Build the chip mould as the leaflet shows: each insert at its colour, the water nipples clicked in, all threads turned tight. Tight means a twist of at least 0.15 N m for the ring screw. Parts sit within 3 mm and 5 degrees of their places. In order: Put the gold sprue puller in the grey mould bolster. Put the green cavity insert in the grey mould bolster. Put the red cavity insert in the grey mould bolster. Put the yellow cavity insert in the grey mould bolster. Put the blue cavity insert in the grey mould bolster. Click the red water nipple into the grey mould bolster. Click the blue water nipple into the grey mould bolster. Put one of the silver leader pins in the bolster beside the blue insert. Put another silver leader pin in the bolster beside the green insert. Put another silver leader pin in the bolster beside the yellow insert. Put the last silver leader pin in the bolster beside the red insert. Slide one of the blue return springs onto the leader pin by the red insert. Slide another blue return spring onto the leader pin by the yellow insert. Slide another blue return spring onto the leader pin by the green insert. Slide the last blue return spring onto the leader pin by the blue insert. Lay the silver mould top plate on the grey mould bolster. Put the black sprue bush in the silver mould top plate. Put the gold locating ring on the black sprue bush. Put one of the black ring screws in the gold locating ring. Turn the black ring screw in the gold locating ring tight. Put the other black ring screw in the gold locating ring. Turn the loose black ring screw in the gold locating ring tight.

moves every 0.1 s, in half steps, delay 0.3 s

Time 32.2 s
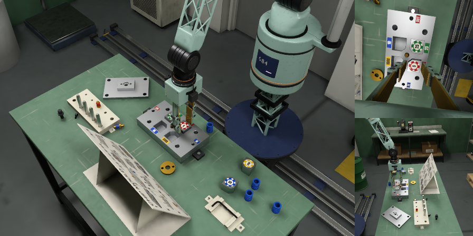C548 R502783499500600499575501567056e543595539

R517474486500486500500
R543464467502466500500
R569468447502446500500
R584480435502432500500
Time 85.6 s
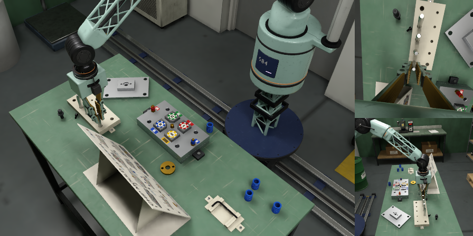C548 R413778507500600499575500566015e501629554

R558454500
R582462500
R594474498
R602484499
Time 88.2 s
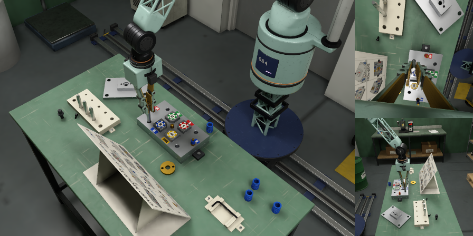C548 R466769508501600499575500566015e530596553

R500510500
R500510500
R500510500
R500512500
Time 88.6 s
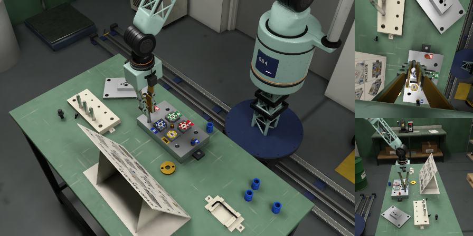C548 R466772508501600499575500566015e528598552

R500512500
R500512500
R500510500
R500510500
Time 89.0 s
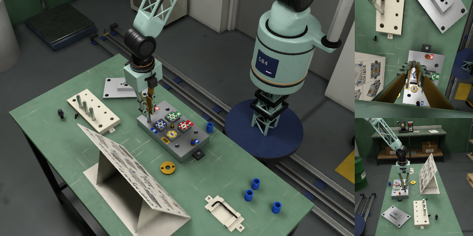C548 R466774508500600499575500566015e527599552

R500510500
R500508500
R500498500
hold
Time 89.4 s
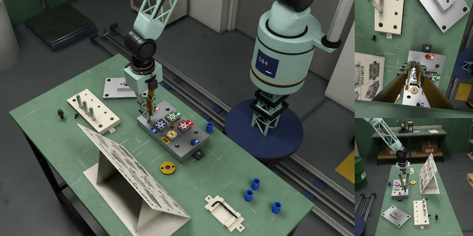C548 R466777508501600499575500566015e526601551

hold
hold
hold
hold
R500500500500500500511
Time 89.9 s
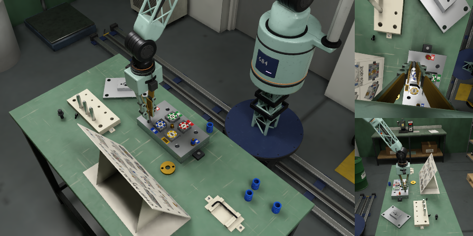C548 R466777508500600499575500566015e526601551

hold
hold
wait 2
R500492500
R500480500
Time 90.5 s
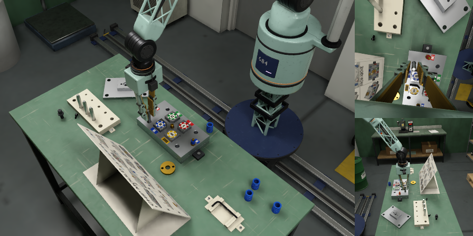C548 R466777508500600499575500566026e526601551

R500462500
R500446500500500500508
R478442504
R443448510
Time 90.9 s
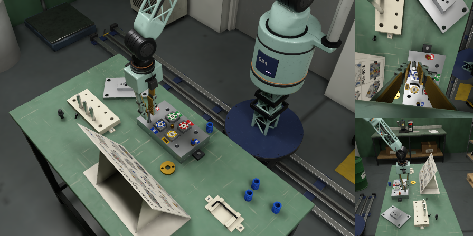C548 R466773508500600499575500566026e528598552

R411466515
R395482517
R389492517
R387500516
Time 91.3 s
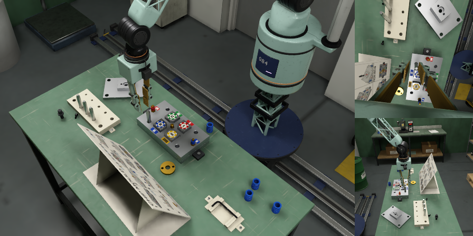C548 R455762509500600499575500567034e527596557

R389502517
R387504518500500504500
R389508517
R393512517
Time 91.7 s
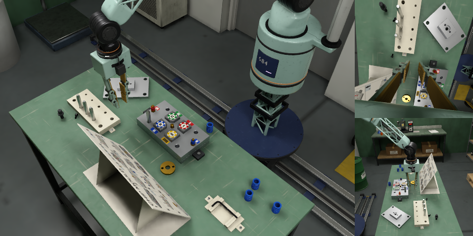C548 R433760513502600500575499567034e515607559

R411516515
R435520511
R458520506
R476518502
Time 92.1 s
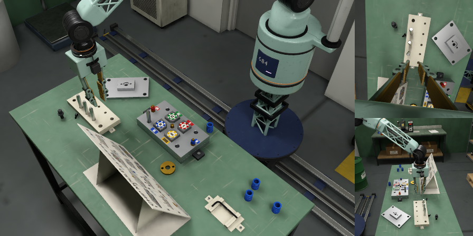C548 R411762516502600500575498567034e503621561

R490514499
R496508498
R500504500
hold
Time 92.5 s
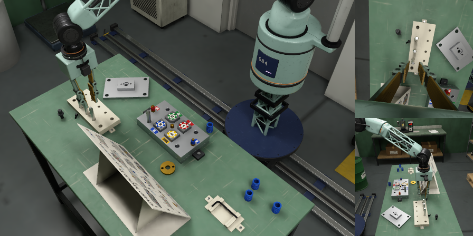C548 R405765517501600500575499567034e499626561

hold
R498502498500502502497
R498514498
R498528498
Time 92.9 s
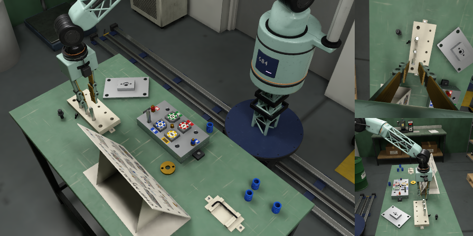C548 R405766517500600500575500567034e500626561

R498542500
R498548500
R500544500
R500534500
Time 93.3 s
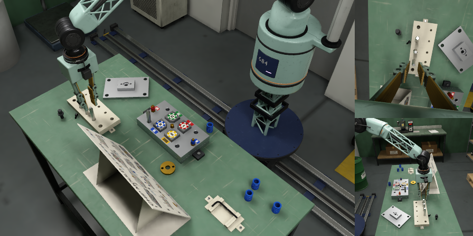C548 R405771517500600500575500566031e498628560

R500520500
R500514500
R500510500
hold
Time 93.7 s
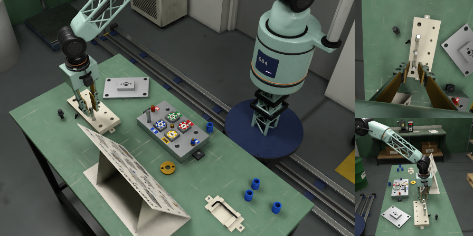C548 R405778517500600500575500566031e496632559

R500502500
hold
R500500500500500500469
hold
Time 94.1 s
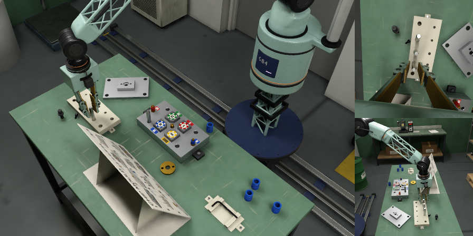C548 R405780517500600500575500566031e496633559

hold
hold
hold
hold
hold
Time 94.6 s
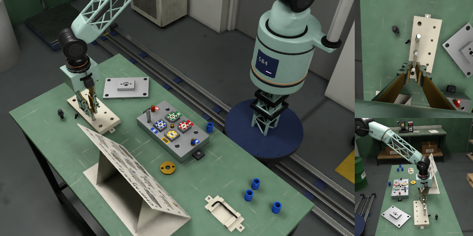C548 R405780517500600500575500566015e496633559

hold
R500490500
R500480500
R500464500
R502454500
R514434501
R532422503
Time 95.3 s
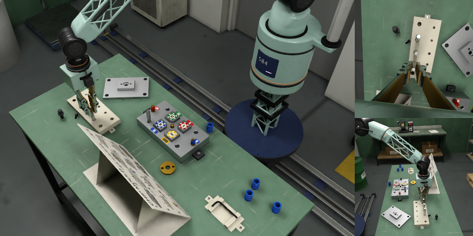C548 R405777517499600500575500566015e497631560

R559426506
R583440508
R600460510
R606474511504500496500
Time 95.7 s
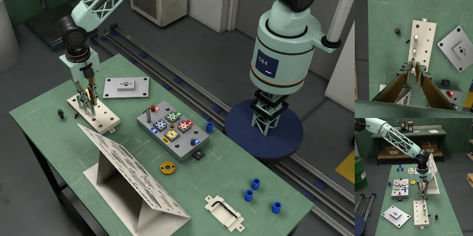C548 R409763517498600499575502566015e505618562

R608486511
R608492511
R608492513
R608494511
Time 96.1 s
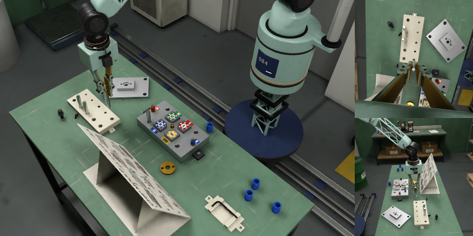C548 R430756519497600499575502566015e519600564

R610494511
R608496511
R608502511
R606512509
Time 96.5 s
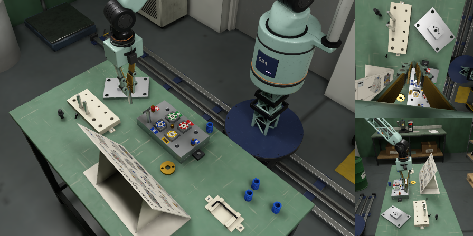C548 R453755522497600500575502566015e531588565

R596530510
R581542508
R553548505
R528544503
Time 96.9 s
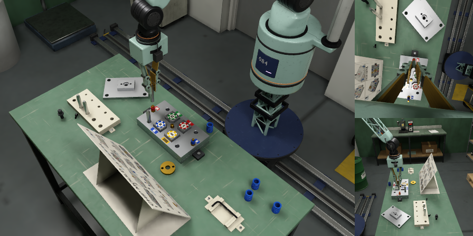C548 R475756524497600500575502566015e542581565

R510532501
R504520502
R500508502
R500506500
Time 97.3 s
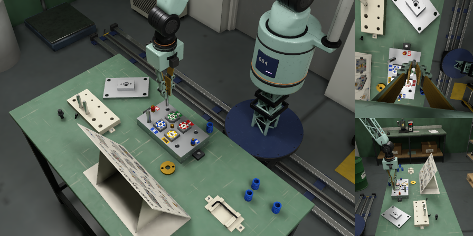C548 R485766525499600501575500566015e540584562

hold
hold
hold
hold
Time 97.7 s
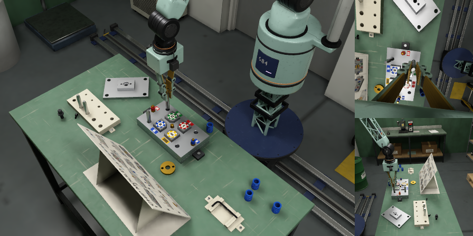C548 R485768525500600501575500566015e539585561

R500502498
R500506496
R500510496
R500512500
R500510500
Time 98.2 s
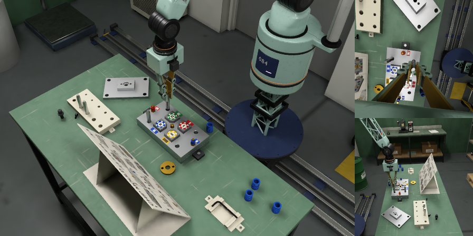C548 R485768525500600501575500566015e539585561

R500510500498500500500
R502512500
R502512500
R500510500
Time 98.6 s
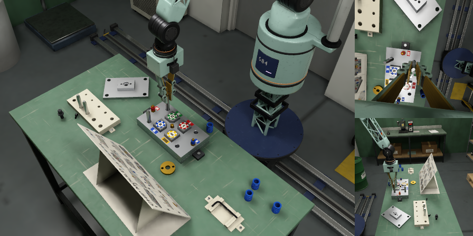C548 R485771525500600501575500566015e537586560

R500510500
R500512500
R500512500
R500510500
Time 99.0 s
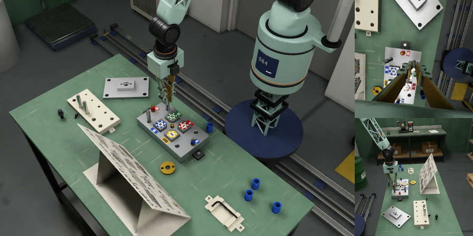C548 R485774525500600500575500566015e536588559

R500510500
R500510500
R500510498
hold
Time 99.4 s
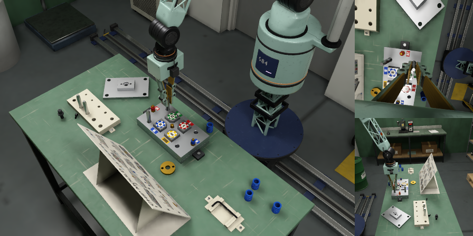C548 R485776525500600500575500566015e535589558

R500500500
hold
hold
hold
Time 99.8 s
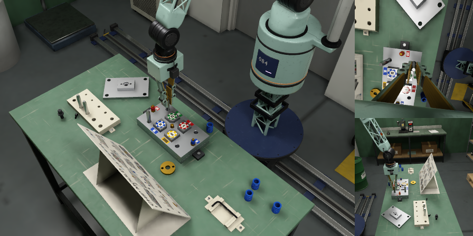C548 R485777525500600500575500566015e534590558

hold
hold
R502500498500500500511
hold
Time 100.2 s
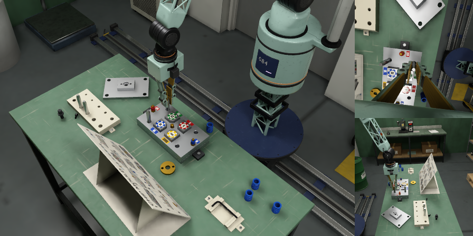C548 R485777525500600500575500566015e534590558

hold
R500500500
hold
hold
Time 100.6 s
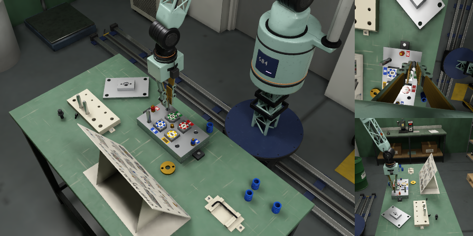C548 R485777525500600500575500566026e534590558

R500496500
R500484500
R500470500
R500452500
